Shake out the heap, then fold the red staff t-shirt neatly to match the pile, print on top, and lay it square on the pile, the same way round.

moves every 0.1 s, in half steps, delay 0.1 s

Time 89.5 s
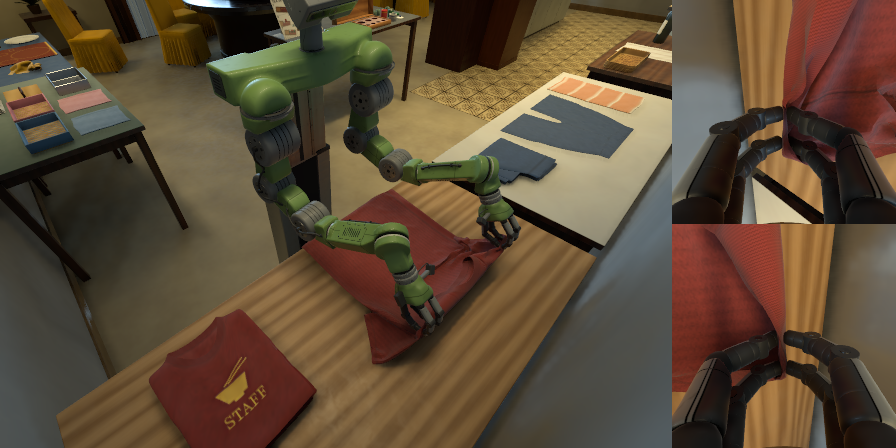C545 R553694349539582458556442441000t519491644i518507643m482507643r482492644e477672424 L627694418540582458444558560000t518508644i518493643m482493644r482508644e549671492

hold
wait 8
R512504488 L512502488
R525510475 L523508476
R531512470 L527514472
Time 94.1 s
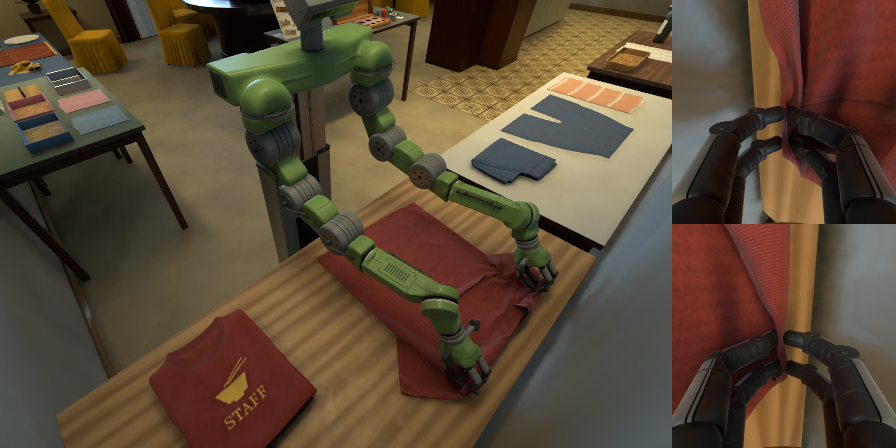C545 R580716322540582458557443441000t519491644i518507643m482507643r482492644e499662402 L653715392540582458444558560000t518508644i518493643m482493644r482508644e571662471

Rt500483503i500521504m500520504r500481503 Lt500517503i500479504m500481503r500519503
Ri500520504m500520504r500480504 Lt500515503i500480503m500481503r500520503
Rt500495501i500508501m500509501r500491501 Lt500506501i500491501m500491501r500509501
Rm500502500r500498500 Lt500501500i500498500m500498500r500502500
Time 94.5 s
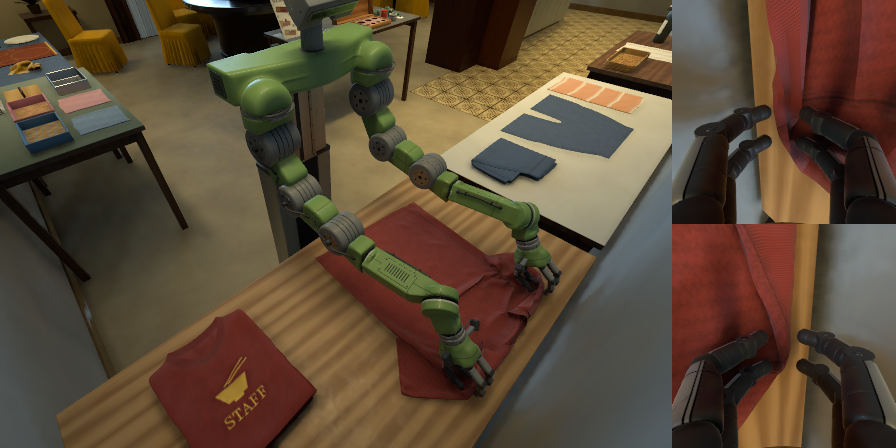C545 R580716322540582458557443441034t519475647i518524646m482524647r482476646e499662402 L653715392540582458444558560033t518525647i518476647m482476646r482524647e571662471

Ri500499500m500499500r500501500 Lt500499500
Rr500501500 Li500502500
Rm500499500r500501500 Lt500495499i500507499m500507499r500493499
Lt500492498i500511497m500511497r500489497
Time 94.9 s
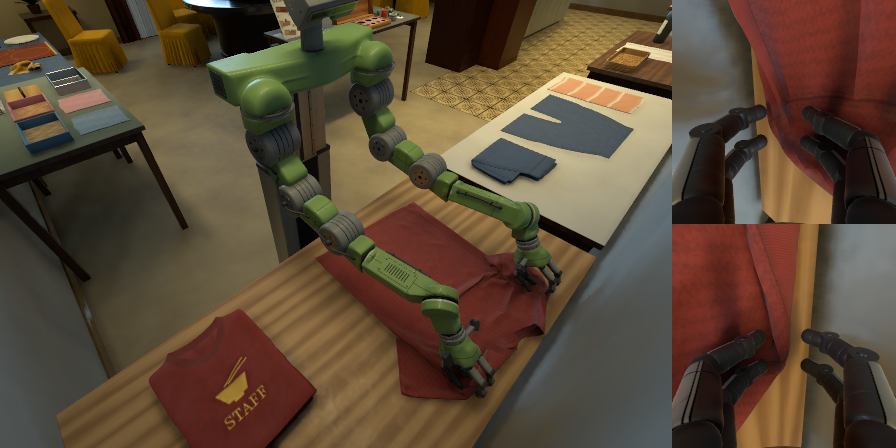C545 R580716322540582458557443441036t519474647i518526646m482526647r482474647e499662402 L653715392540582458444558560036t518526647i518474647m482474647r482526647e571662471

Lt500501500i500499500m500499500r500501500
Li500495501
Lr500506502
hold
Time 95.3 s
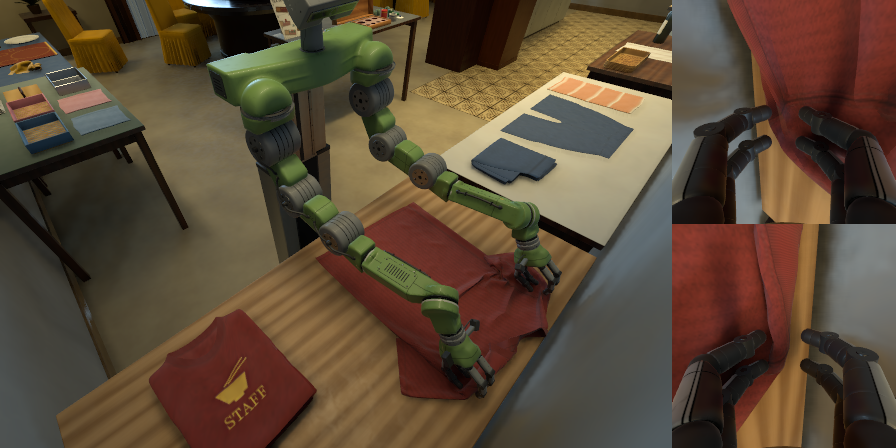C545 R580716322540582458557443441036t519474647i518526646m482526647r482474647e499662402 L653715392540582458444558560030t518524646i518478646m482477646r482523646e571662471

R498496504
hold
L498496501
hold
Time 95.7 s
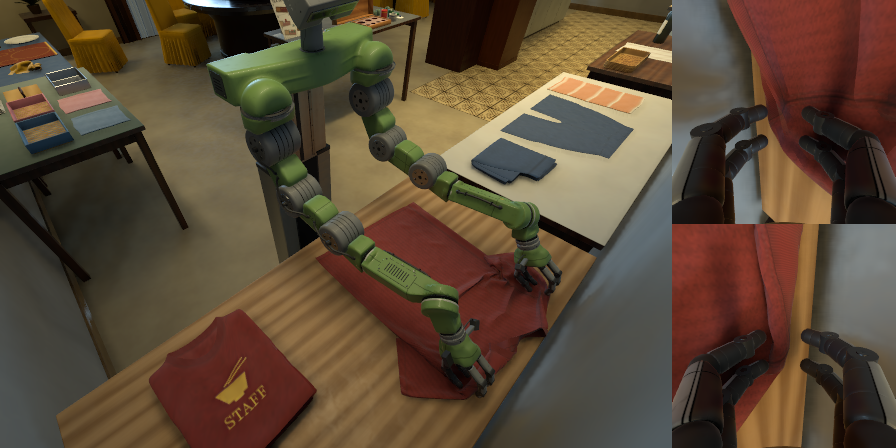C545 R580715322540582458557443441036t519474647i518526646m482526647r482474647e499662402 L653715392540582458444558560035t518525646i518475646m482474646r482525647e571662471

L498498501
Rt500499500i500501500m500501500r500499500 Lt500501500i500498500m500499500r500501500
R495482503 L495482503498498501500
R491460505 L493462507t500501500
R489446509t500499500i500501500m500501500r500499500 L490448511t500501500i500499500m500499500r500502500
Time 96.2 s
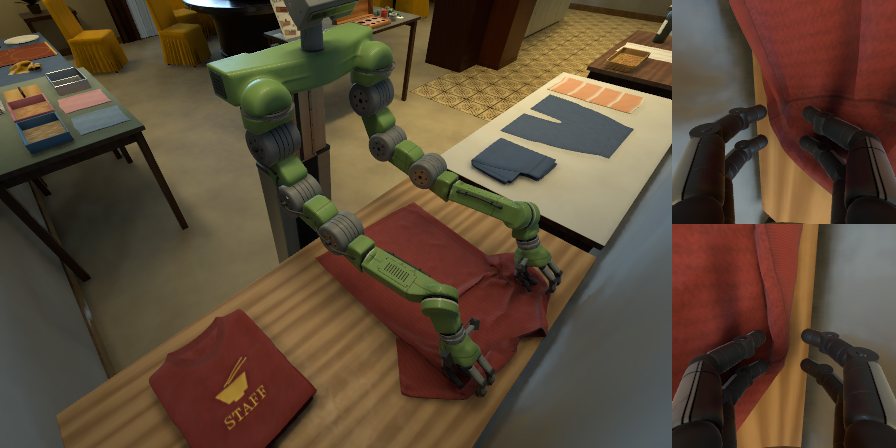C545 R579714322540582458557443441037t519474647i518526646m482526647r482474647e498662402 L653714392540582458444558559037t518526646i518474647m482474646r482526647e571661471

R487444513i500501500 L488444515t500501500i500499500m500499500
R486440516504500502500t500498500i500502500m500502500r500498500 L486440516504500502500t500502500i500498500m500498500r500502500
R485440518510502508500t500499500i500501500m500501500r500499500 L484440517510500508500i500499500
R486436523512502512500t500498500i500502500m500502500r500498500 L477438516513500513500t500502500i500498500m500497500r500502500
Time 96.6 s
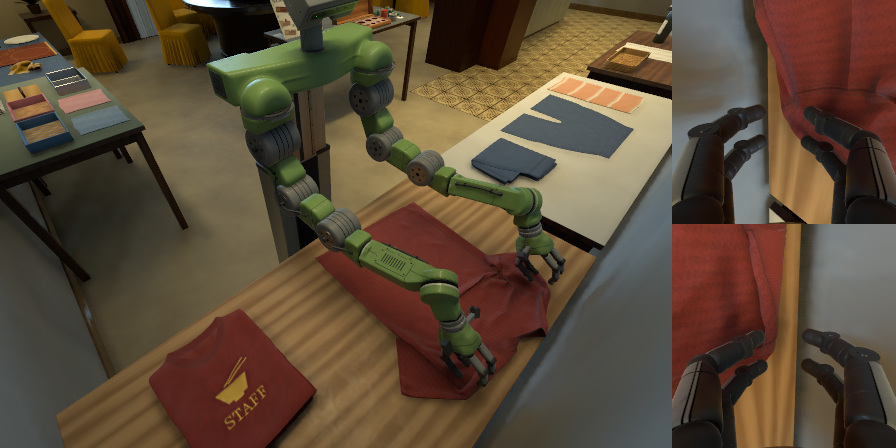C545 R577702325539582459557443440039t519472647i518527646m482527647r482473647e497660404 L650702394539582459443557559039t518527646i518473647m482473646r482528647e569659473

R484434531516500514500t500499500i500501500m500501500r500499500 L469436519514500515500m500499500r500501500
R483432541517500516500t500498500i500503500m500503500r500497500 L459432521517500516500t500502500i500497500m500498500r500502500
R481430549518500517500t500499500i500501500m500501500r500499500 L451430523518500517500t500501500i500499500
R479428557519500516500t500497500i500503500m500503500r500497500 L444428527518500517500t500502500i500498500m500497500r500503500
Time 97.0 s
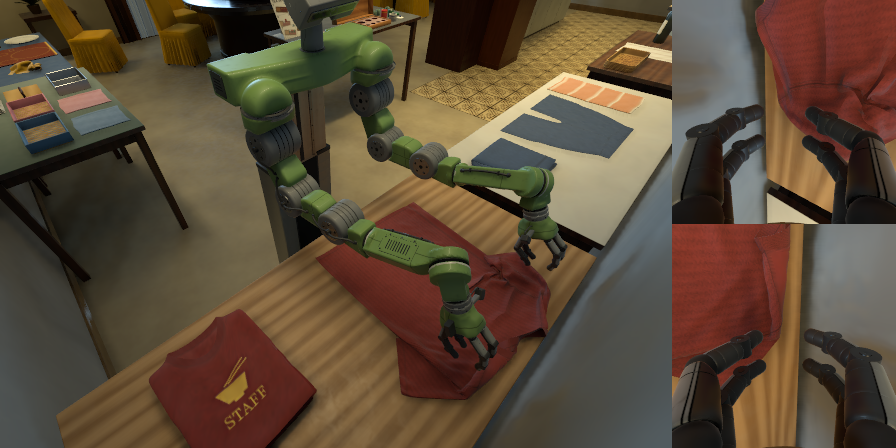C545 R573689331531589467561455435043t519471647i518529647m482529647r482471647e499650403 L644689398530590468438545565043t518530647i518471647m482471646r482529647e570650471

R477426566519500516500t500499500i500501500m500501500r500499500 L438426529518500517500t500501500i500499500m500499500r500501500
R476424571518500517500t500497500i500503500m500503500r500497500 L431424528519500516500t500503500i500497500m500497500r500503500
R475424574517500516500e507458507 L427422531519500516500t500502500m500498500e486440492
R480446555513500510500e510484501 L446446524512500512500e491460494
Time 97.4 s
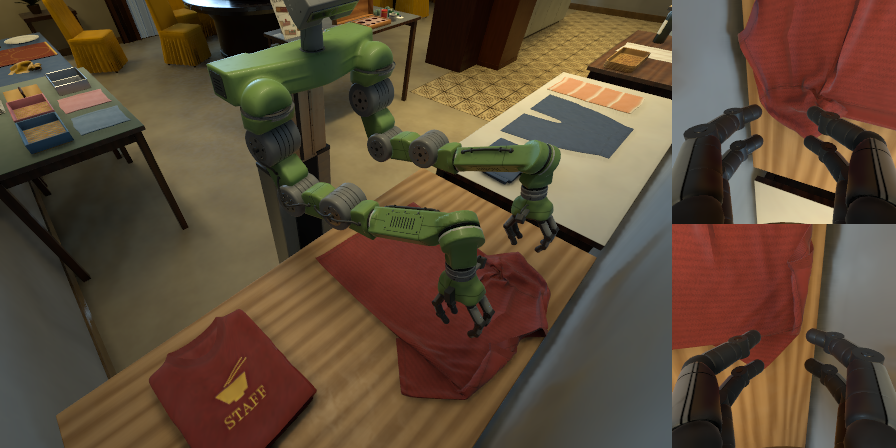C545 R568673345519596479566471430047t519468647i518531647m482531647r482469647e500638406 L631673404519596479433529569047t518531647i518469647m482469646r482531647e567638470

R491478524 L477476509506500506500e500482496
Re500462500
R501500502
R499498503501500502500
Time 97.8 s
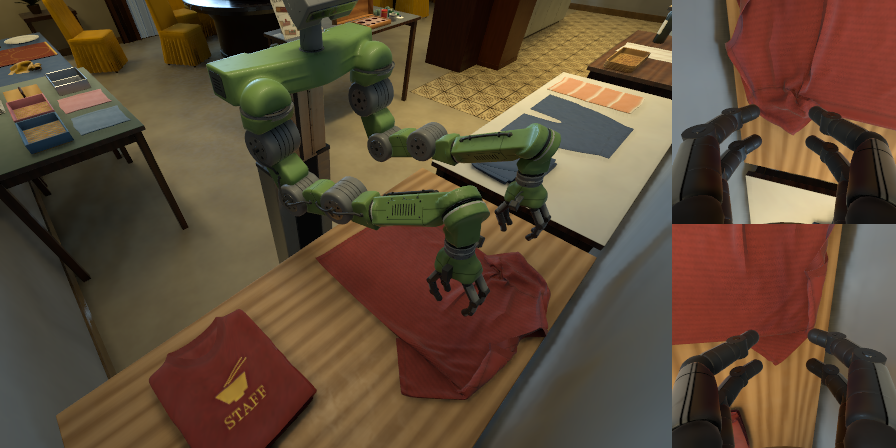C545 R565666352515598484567478429050t519467647i518533646m482533647r482467647e501636407 L624666407515598485432521570050t518533646i518467647m482467646r482533647e566633470

hold
hold
hold
R481526481504500502500t500501500 L513524513502500503500r500499500
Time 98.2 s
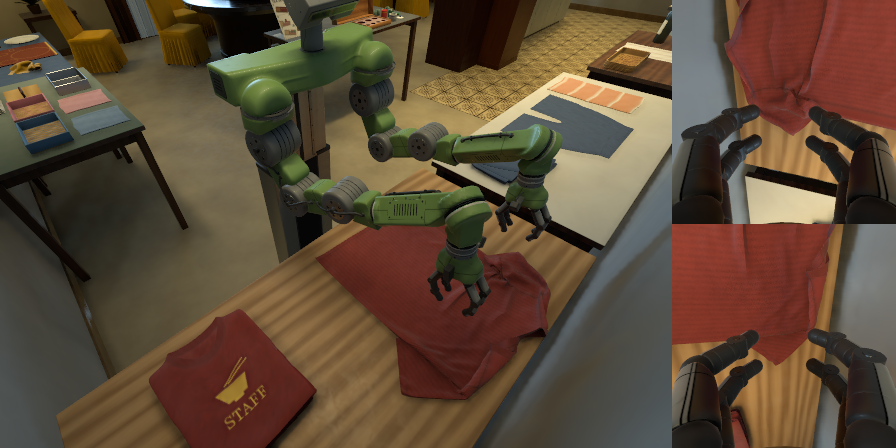C545 R566666352514598485567479429050t519467647i518533646m482533647r482467647e502636407 L624666407514598485432521570050t518533646i518467647m482467646r482533647e566633470

R466552460506500506500m500499500r500501500 L529552524506500506500t500499500i500502500m500501500r500498500
R460562454506500506500 L538562528506500506500i500501500r500499500
R459560457506500506500t500501500i500499500 L538560528506500506500r500498500
R458560458506500506500 L535558530508500505500r500500499
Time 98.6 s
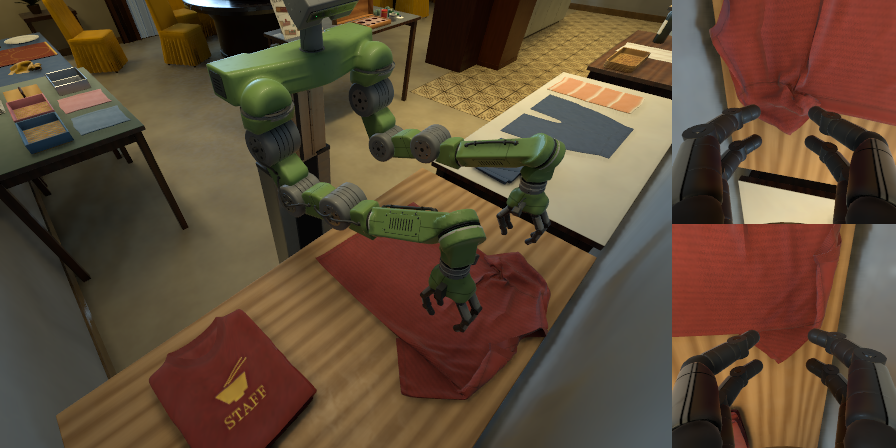C545 R560675345511599488568484428050t519468647i518533646m482532647r482468647e500639403 L629675411511599488432516571048t518532646i518468647m482468646r482532647e569636471

R458556458506500506500m500499500r500501500 L533556531508500505500
R459558457506500506500 L535558530506500506500
R459560457506500506500i500499500 L537558529506500506500i500501500m500501500r500499500
R459558457506500506500 L536560527506502506500r500500501
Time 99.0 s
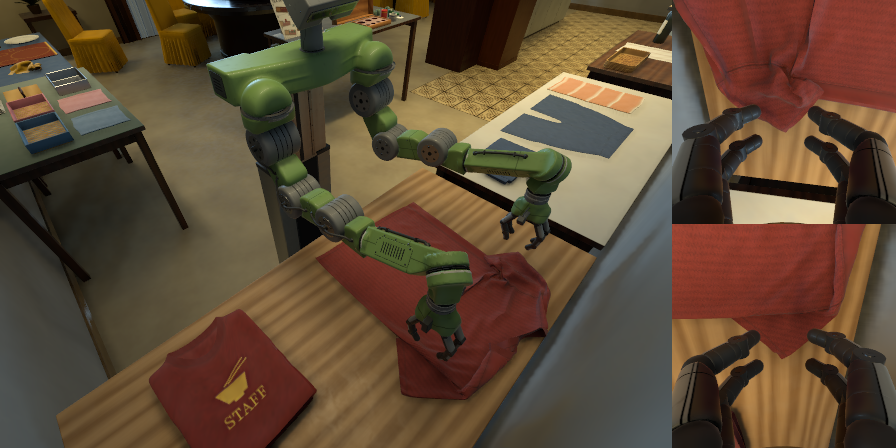C545 R551689335506600493568491428048t519468647i518532647m482532647r482468647e497643396 L637688418506600493431509572048t518532646i518468647m482468646r482532646e575640471

R458558455506500506500t500501500m500499500r500501500 L537558529507502503500
R459558457506498506500 L535558530507500503500t500496499i500506499m500506499r500495499
R462554460505500504500 L531552528505500504500t500499500i500501500m500501500r500499500
R474532476502500503500 L518532517504500502500i500499500m500499500
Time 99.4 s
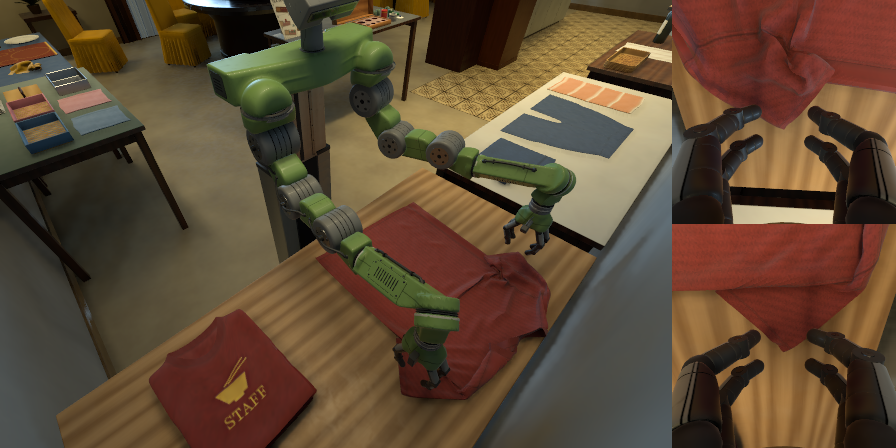C545 R544700326502600498569498427047t519469647i518531647m482531647r482469647e496644388 L645700423502600498431503573047t518532646i518469647m482469646r482532647e582642471

hold
hold
hold
hold
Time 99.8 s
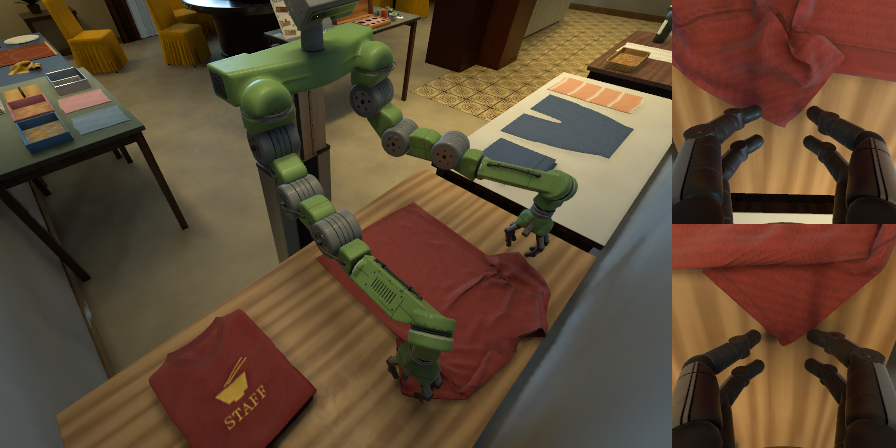C545 R540706322500600500569501428047t519469647i518531647m482531647r482469647e496644385 L648706426500600500431500573046t518531646i518469646m482469646r482530647e585642471

hold
R501512502 L498512501
R504526502t500499500m500501500r500499500 L500524500t500501500r500501500
R503530505 L499530498
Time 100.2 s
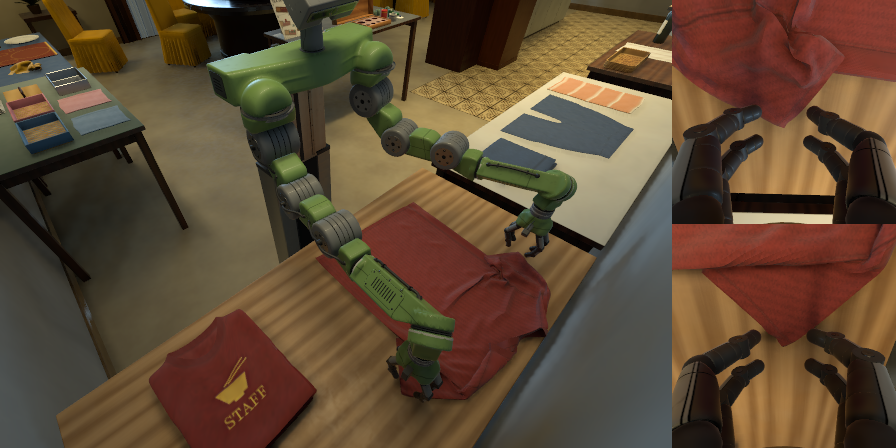C545 R540707322500600500569500428047t519469647i518531647m482531647r482469647e496644385 L648707426500600500431500573046t518531646i518469646m482469646r482530647e585642471

R503530505 L497530499
R503530505 L497528499
R502528503499502498500i500501500 L497528499i500499500m500499500r500501500
R502528503 L497528499
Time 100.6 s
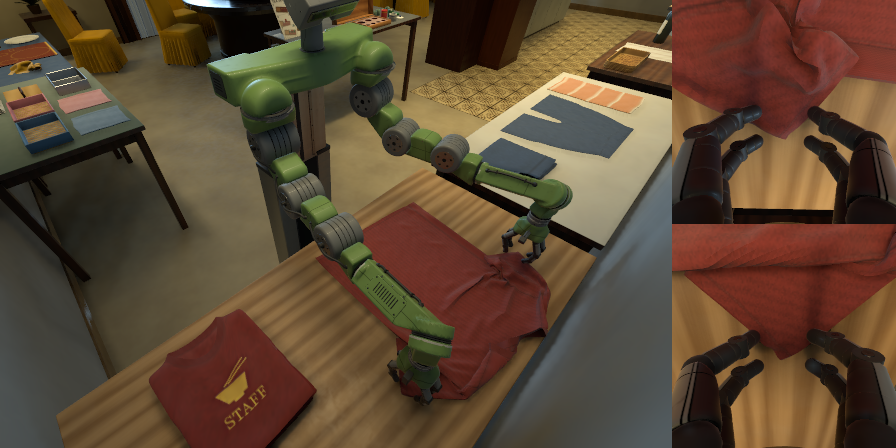C545 R542715322499600500569501428047t519468647i518531647m482532647r482469647e497646385 L648715425500600500431500573047t518532646i518469646m482469646r482531647e586645470

R500526504 L496528500
R500516504 L498516501
hold
hold
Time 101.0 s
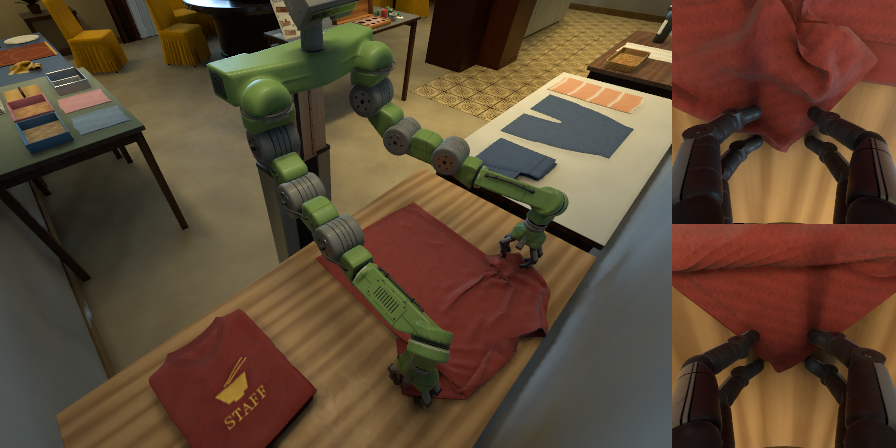C545 R542720322500600500568500427048t518468647i518532646m482532647r482468647e497648385 L648720424500600500431500573047t518532646i518469646m482468646r482532647e586646470

hold
Li500499501
Rt500502499i500498500m500497499r500502499 Li500500501r500499500
Rt500509498i500488498m500487497r500513497 Lt500493499i500510499m500510499r500489498
Rt500516496i500478494m500477494r500523494 Lt500485496i500521494m500521495r500478494
Rt500517495i500475492m500476492r500524492 Lt500480494i500528490m500528491r500472490
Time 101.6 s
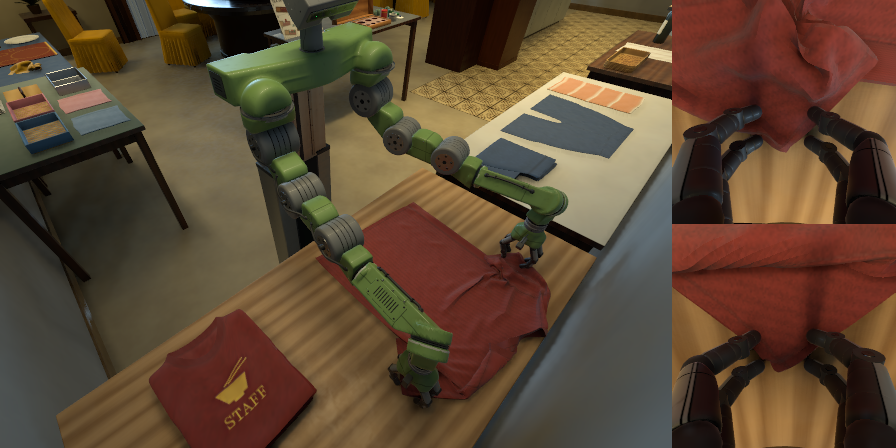C545 R542720322500600500568500427043t518471646i518529646m482528646r482472646e497648385 L648720424500600500431500573044t518530646i518470646m482470646r482529646e586646470

Rt500514497i500482495m500483495r500517495 Lt500484495i500522492m500522492r500478492
Rt500506500i500494500m500495500r500505500 Lt500493499i500508499m500508498r500492499
Rt500501502i500501503m500500502r500501502 Lt500499502i500499503m500502502r500498502
Rt500496502i500506503m500505503r500495503 Lt500504503i500494504m500497503r500504503
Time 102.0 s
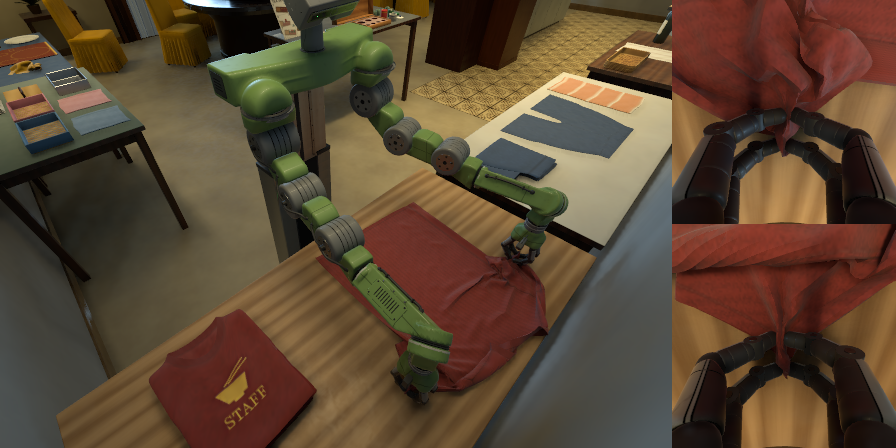C545 R542720322500600500569500427003t518488642i518507640m482508641r482492641e497648385 L649720425500600500431500573002t518512642i518494639m482491641r482508640e586646470

Rt500491503i500513504m500512504r500488504 Lt500509503i500486505m500489504r500512504
R498498504t500489503i500515504m500515504r500485504 Lt500511503i500484505m500486504r500515504
Rt500491502
Rt500493501i500508502m500506501 Li500492502
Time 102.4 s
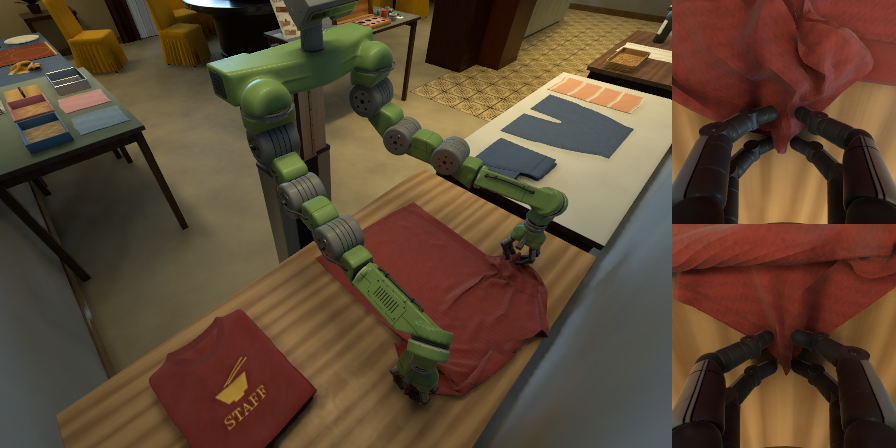C545 R542720322500600500569500427021t518481645i518518645m482518645r482482645e497648385 L648720425500600500431500573021t518520645i518483645m482482645r482517645e586646470

Rt500495501i500506501 Li500494502
Ri500505501 Li500495501
Rt500502500i500500501m500498500r500502500 L497500502t500499500i500500501m500502500r500499500
Rt500508498i500489498m500488497r500512497 Lt500492498i500511497m500512497r500488497
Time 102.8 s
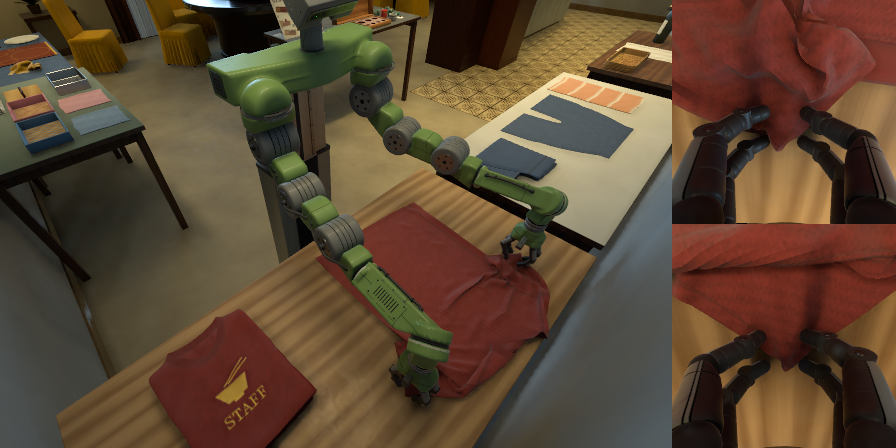C545 R542720322500600500569500427034t518475647i518524646m482524646r482476646e497648385 L648720425500600500431500573030t518523646i518477646m482477647r482523646e586646470

Rt500518494i500474491m500474490r500526490 Lt500485495i500521492m500522492r500479492
Rt500525490i500465483m500466483r500534483 Lt500484494i500523491m500523491r500477491
Rt500517493i500477489m500478489r500522489 Lt500491497i500512496m500512496r500488496
Rt500508498i500490497m500488496r500512496 Lt500498501i500502501m500504500r500496500
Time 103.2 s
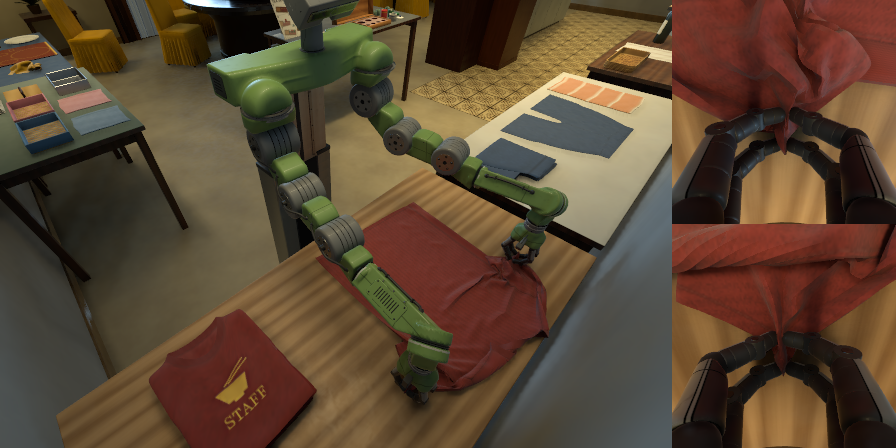C545 R542721322500600500569500427001t518489642i518506641m482508641r482492641e497648385 L648720425500600500431500573002t518511643i518493641m482492642r482509642e586646470

Rt500503500i500496500m500494499r500506499 Lt500500501i500499502m500500501r500500501
Ri500496500m500494500r500506500 Lt500499501m500501501r500499501
Rt500506498i500493497m500491497r500509497 Lt500498500i500501501m500503500r500497500
Rt500507498i500492497m500490496r500510496 Li500503500m500504499
Rt500514494i500483491m500480490r500520490 Lt500492497i500511496m500512495r500488495
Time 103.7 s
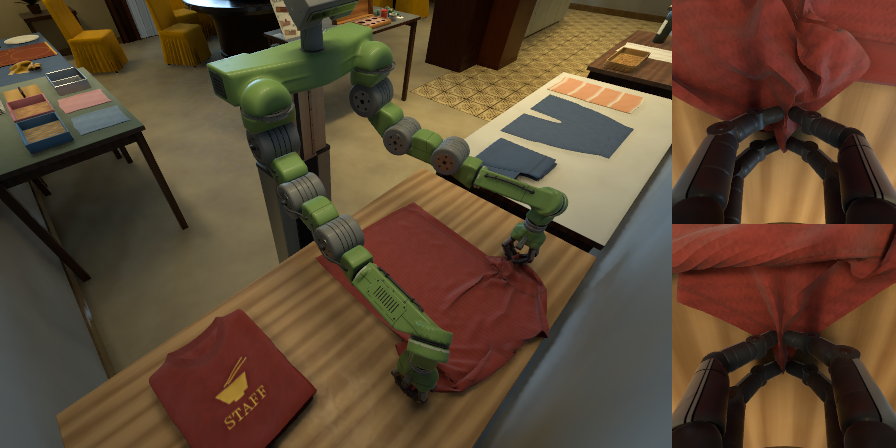C545 R542720322500600500569500427002t518489644i518506643m482508644r482492644e497648385 L648720425500600500431500573002t518511645i518493644m482492644r482509644e586646470

Rt500516493i500480490m500478488r500522488 Lt500487494i500516492m500518491r500482491
Rt500525486i500468479m500466477r500534477 Lt500479489i500527484m500529483r500471483
Rt500526484i500466476m500464475r500536475 Lt500476486i500531479m500533478r500467478
Rt500526484i500465476r500537475 Lt500473484i500535475m500536474r500464475
Ri500465475m500463474 Lt500473483i500536474m500537473r500463474
Rr500537474
Rt500526484
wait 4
L495498503
R496500505
hold
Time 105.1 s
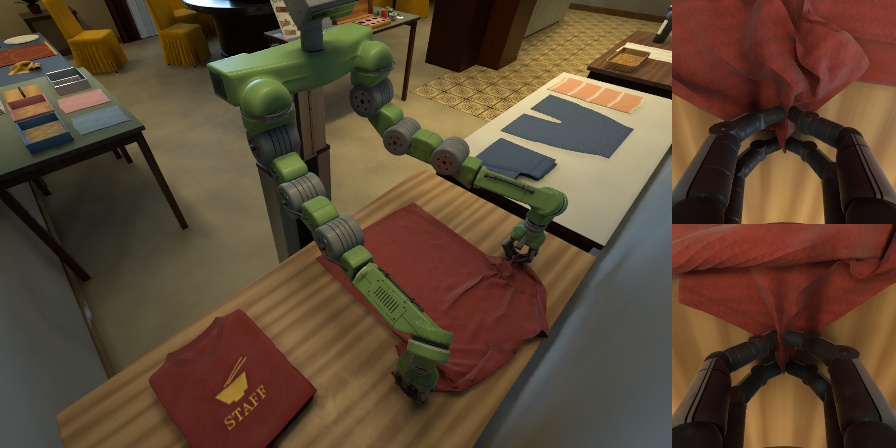C545 R542720322500600500569500427000t518490644i518507643m482508643r482492643e497648385 L648720425500600500431500573000t518509644i518493643m482492644r482508644e586646470

hold
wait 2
R496482498495500496500e495512503 L505480504495500496500e498510508
R494466490491498494500e488520507 L511464507490500492500
R493460488490498492500e487512506 L514460508490498492500e495508510
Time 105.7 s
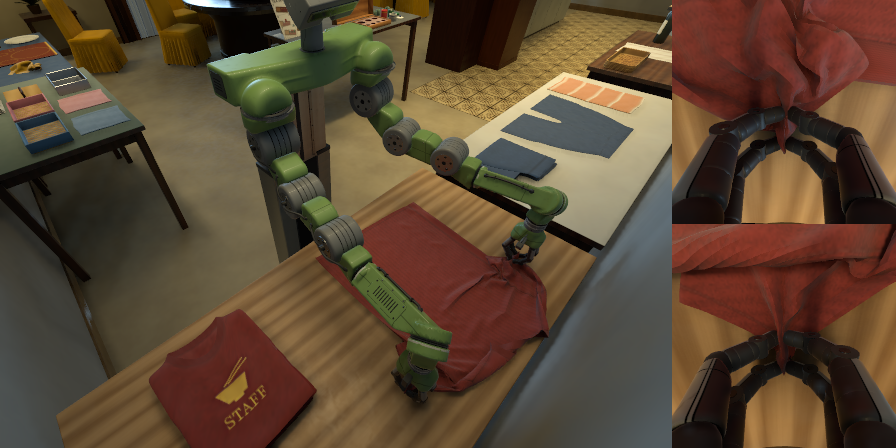C545 R542719322501600499569498427000t518490644i518507643m482508643r482492643e496650386 L649719425501600499431502573000t518509644i518493643m482492644r482508644e585648471

R493460485489500490500 L518464506490498492500
R495468484491500489500 L521468504490500492500
R497474483492500491500 L522474501490500492500
R498480482490500492500 L522478498489500490500
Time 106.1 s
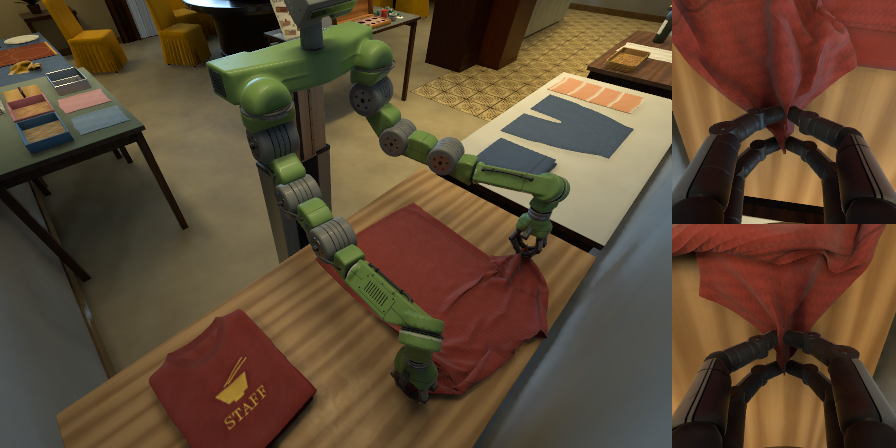C545 R541711318508599492569488428000t518490644i518507643m482508643r482492643e493653388 L653711426507599491431511572000t518509644i518493643m482492644r482508644e584649474

R498482482490500492500 L524484497489500490500
R497488483490500492500 L526488496489500490500
R497488480489500490500 L527488495491500489500
R499492479489500490500 L530490491491500489500
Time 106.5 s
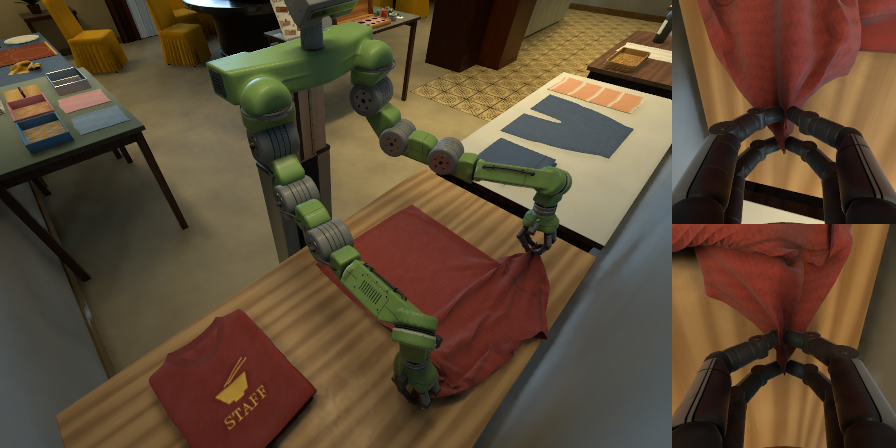C545 R542708314515598485568479429000t518490644i518507643m482508644r482493643e491654388 L659708424514598484432522570000t518509644i518493644m482492644r482508644e585650476

R504492479489500490500 L530492488489500490500
R504494479489500490500 L534494486489500490500
R502494480490500492500 L532496487490500492500
R500496488494500494500 L519496493494500494500
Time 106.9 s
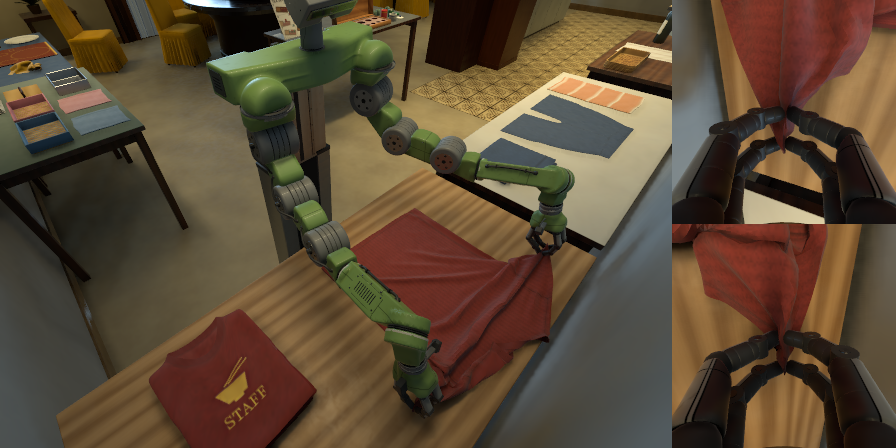C545 R543706309522595478566469431000t518490644i518507643m482508644r482493643e489657388 L667706421521595477434531569000t518509644i518493644m482492644r482508643e587649476

R498498497
hold
hold
hold
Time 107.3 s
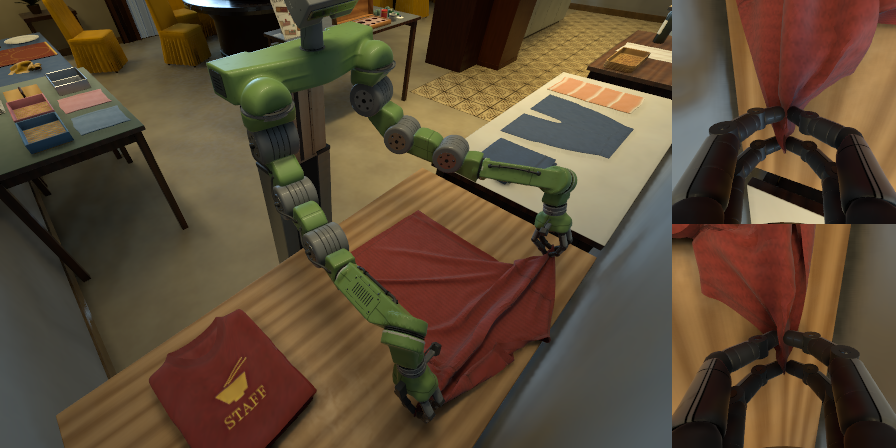C545 R543706307524594476565466432000t518490644i518507643m482508644r482493643e488657388 L670706420523594475435534568000t518509644i518493644m482492644r482508643e589648476

hold
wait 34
R494512506502502503500 L495512508502500503500
R491528508506502506500 L491526512505500504500
R491534508506500506500 L490532513508500505500
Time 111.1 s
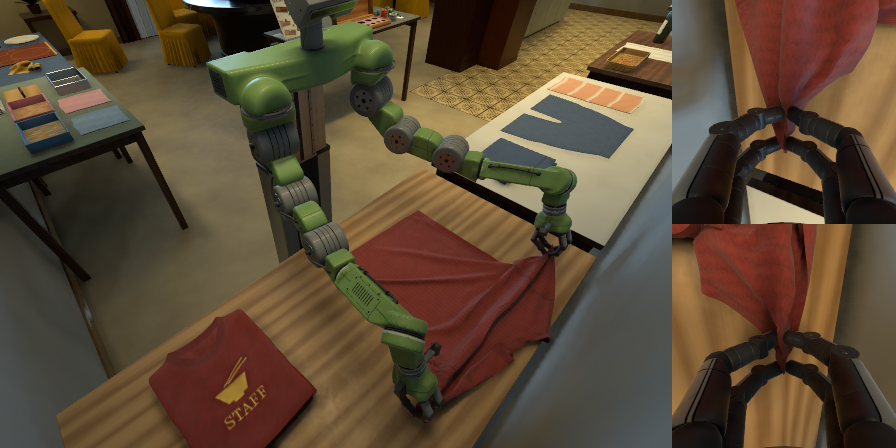C545 R543707307523594476565467432000t518490644i518507643m482508644r482493643e488657388 L670707421523594476435533568000t518509644i518493644m482492644r482508643e589648476

R490532506506500506500 L490534513506500506500
R488532507506500506500 L490532513506500506500
R488528507506500506500 L490530513506500506500
R494516506 L491516508504500502500
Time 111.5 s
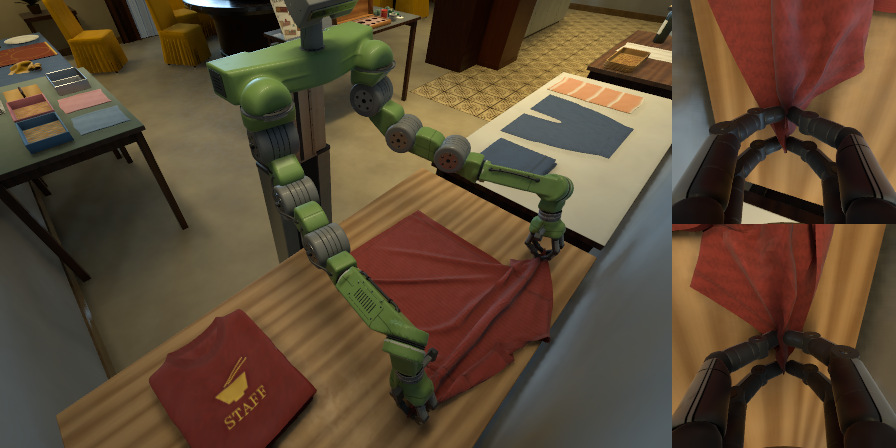C545 R541715308518596481566474430000t518490644i518507643m482508644r482493643e489657387 L668715423518596480433527570000t518509644i518493644m482492644r482508643e590648476

hold
R497498502500500500500
R497496502 L497496502500500500500
hold
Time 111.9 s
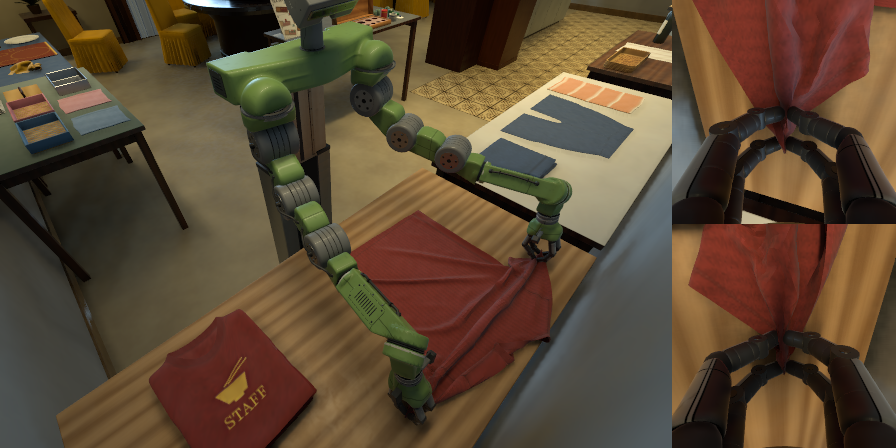C545 R540718309517597482567476430000t518490644i518507643m482508644r482493643e489657386 L667718424517597482433525570000t518509644i518493644m482492644r482508643e590648475

hold
hold
L498498504
hold
R498498501
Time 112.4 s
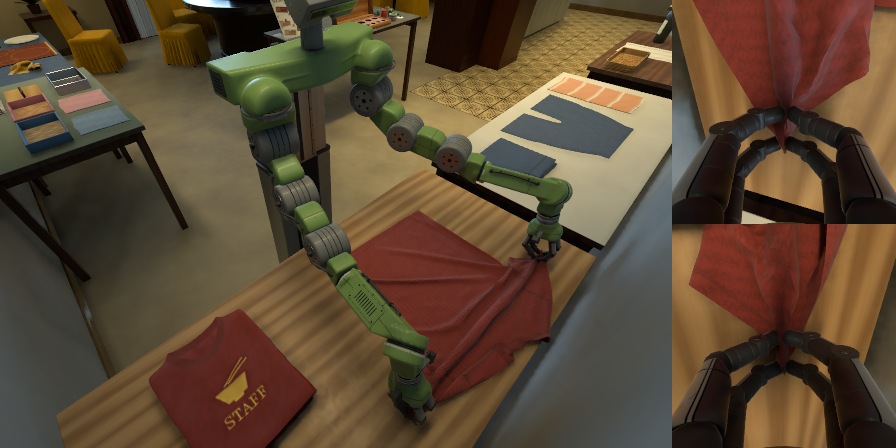C545 R540718309517597482567476430000t518490644i518507643m482508644r482493643e489657386 L667718424517597482433524570000t518509644i518493644m482492644r482508643e590648475

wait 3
Rt500523486i500469479m500467478r500532478 Lt500477486i500532478m500533478r500467478
Rt500508495i500487493m500485492r500514492 Lt500492495i500514492m500514492r500486492
Rt500489501i500512502m500510501r500489501 Lt500511501i500489501m500490501r500511501
Rt500482503i500521504m500520503r500480503 Lt500518502i500479503m500480503r500520503
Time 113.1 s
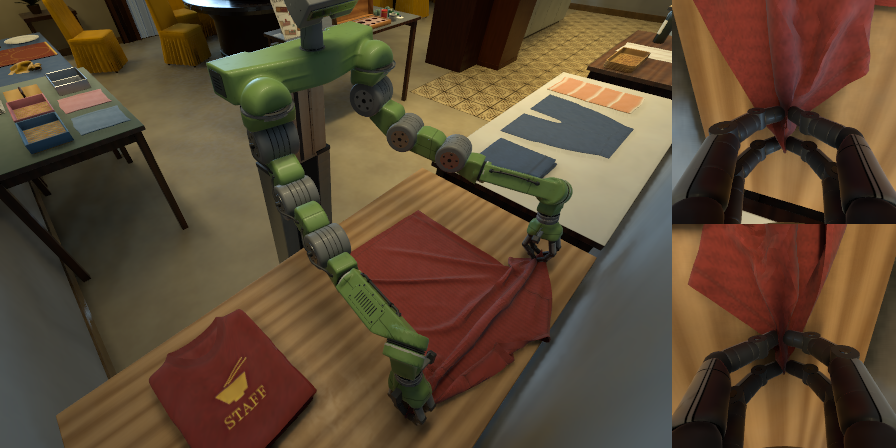C545 R540718309517597482567476430002t518489644i518506643m482508644r482492643e489656386 L667718424517597482433525570001t518510644i518493643m482492644r482508644e590648475

Rt500481503i500525504m500523503r500477504 Lt500520503i500475504m500477504r500523504
Rt500490501i500515502m500515502r500485502 Lt500511501i500485502m500485502r500514502
Ri500505500m500505500r500495500 Lt500503500i500495500m500495500r500505500
Rt500501500 Lt500499500
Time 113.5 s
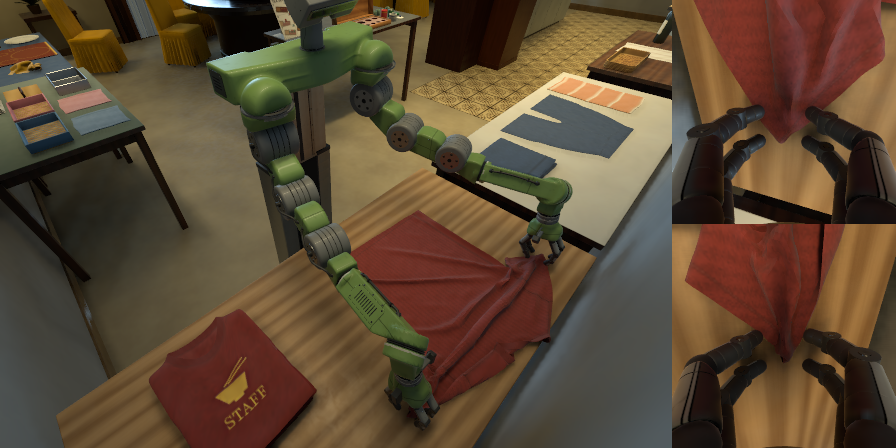C545 R540718309517597482567476430042t518471647i518529647m482529646r482471647e489656386 L667718424517597482433525570042t518529646i518471647m482471647r482529647e590648475

Rm500499500r500501500 Li500501500m500501500r500499500
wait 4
R498476504t500499500m500501500r500499500 L495478503t500501500i500499500m500499500r500501500
R495456508t500498500i500501500m500502500r500498500 L493458504t500502500i500498500m500498500r500502500
R495450510 L490450506
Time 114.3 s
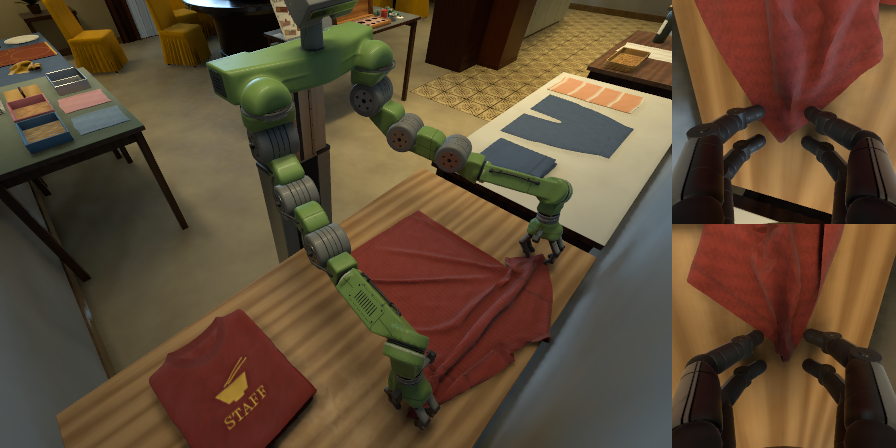C545 R540717309516597483567476430041t518472647i518528646m482528646r482472646e489656386 L667717424517597482433524570040t518528646i518472646m482472647r482528646e590648475

R493454511t500498500i500502500r500498500 L486450508i500498500r500502500
R493452511 L485452507501500502500t500501500m500499500
R495452515m500501500 L485452507t500501500m500499500
R497452518503500501500i500501500 L481452507501500502500i500499500r500501500
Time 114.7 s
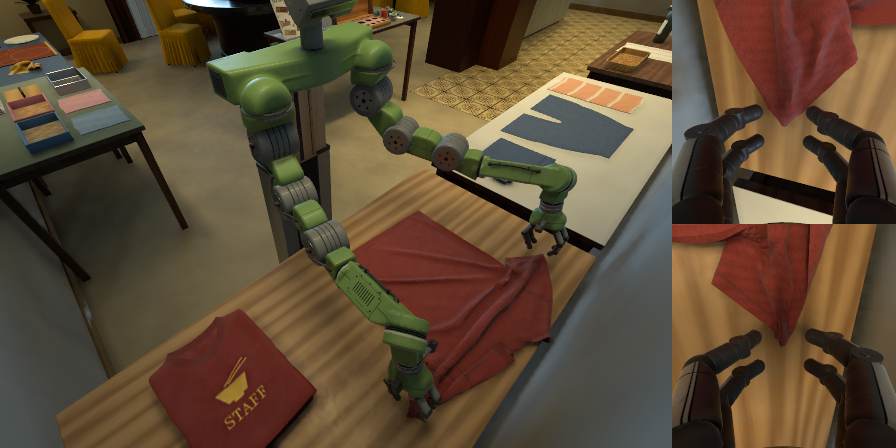C545 R539705311517597482567475430045t518470647i518530646m482530646r482470646e489655388 L665706425517597482433525570044t518530647i518470646m482470647r482530646e588647476

R500452523504500502500r500499500 L474452504501500502500t500501500m500499500
R503452531 L468452501502500503500
R507452538502500503500t500499500i500501500m500501500 L462452500i500499500m500499500r500501500
R511452545 L455452499504500502500
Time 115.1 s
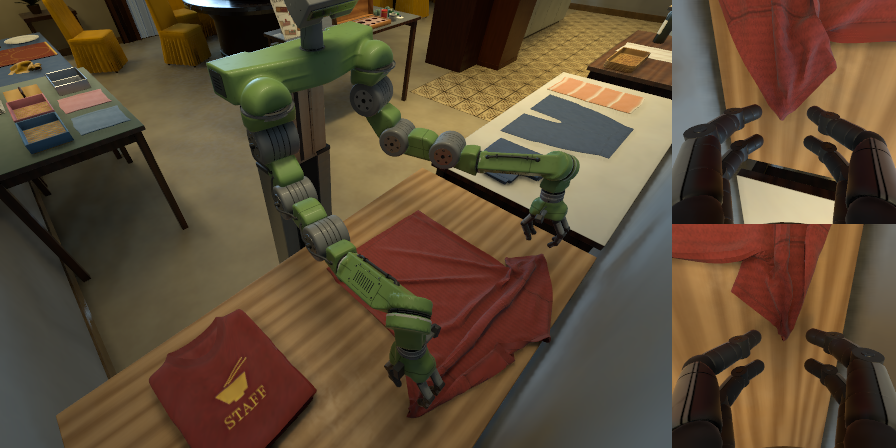C545 R539695315516597483567477429046t518469647i518531646m482531646r482469646e489652390 L660695426516597483433523570046t518531647i518469646m482469647r482531646e585645477

R514452550503500501500i500501500r500499500 L450452498t500501500m500499500
R516452556504500502500 L443452495502500503500
R519452561t500499500i500501500m500501500 L438452494i500499500r500501500
R523452568504500502500 L432452492502500503500
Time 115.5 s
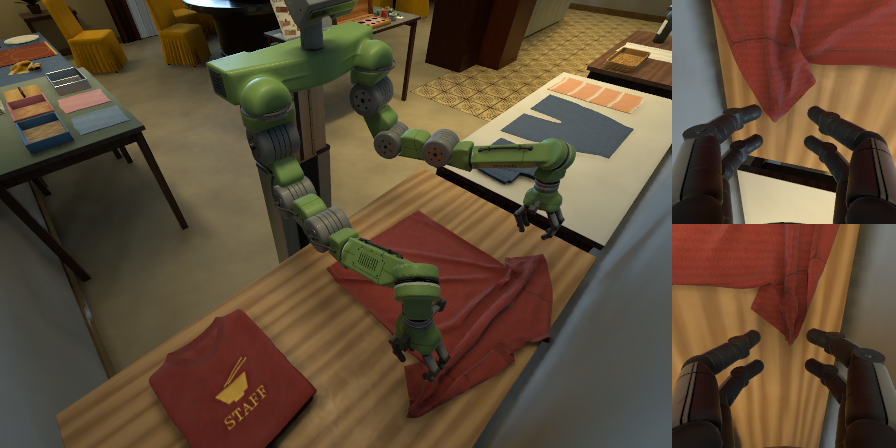C545 R542685326514598484567479429047t518468647i518531646m482531646r482468646e490649395 L650685425515598485433521571047t518532646i518469646m482468647r482531646e579643477

R525452571i500501500r500499500 L428454490i500499500m500499500r500501500
R528452577504500502500 L423452489502500503500
R530454583t500499500i500501500m500501500 L417452487t500501500i500499500m500499500r500501500
R532454586 L413452488504500502500
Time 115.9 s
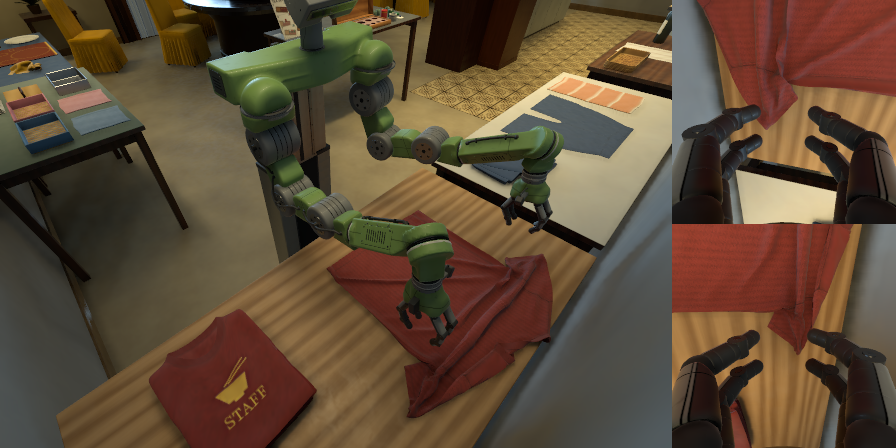C545 R548674341513598486568481429049t518468647i518532646m482532646r482468646e492644403 L634674422514598486432520571048t518532646i518468646m482468647r482532646e570640477

R531456584503500501500 L416456488505500504500
R519472554 L446474493
R507490519503500501500 L480492498
hold
